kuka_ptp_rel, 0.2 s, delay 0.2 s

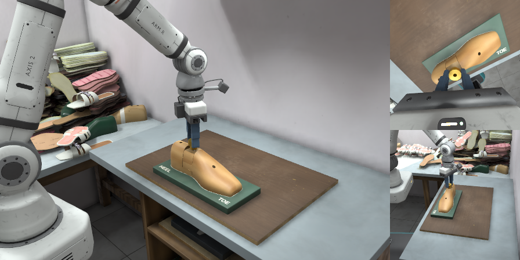R joints 21 18 116 0 46 -165, 484 -161 129, 0 0 -100, -59 -81 0, 29. Torso joints 494. Camera -254 -734 568, 73 56 -40, 60 -80 -4

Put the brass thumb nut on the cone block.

PTP_REL {A1 0.01, A2 0.00, A3 0.00, A4 0.01, A5 0.03, A6 24.39}
GRIP(0.0)
